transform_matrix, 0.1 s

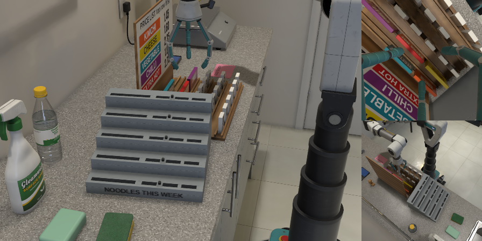R 458 -7 170, -1 -6 -100, -35 93 -5, 80, tips 0 -45 200, 41 24 200, -41 24 200. Base. Camera 55 1283 728, 28 -82 -49, -95 -32 0
matrix: -0.936 -0.352 -0.008 0.458 -0.351 0.935 -0.058 -0.007 0.028 -0.052 -0.998 0.170; gripper: 0.080; thumb: 0.000 -0.045 0.200; index: 0.041 0.024 0.200; middle: -0.041 0.024 0.200
base: 0.000 0.000 0.000

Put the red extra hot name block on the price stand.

matrix: -0.900 -0.436 0.004 0.471 -0.435 0.897 -0.076 -0.017 0.030 -0.070 -0.997 0.140; gripper: 0.059; thumb: 0.000 -0.033 0.200; index: 0.031 0.018 0.200; middle: -0.031 0.018 0.200
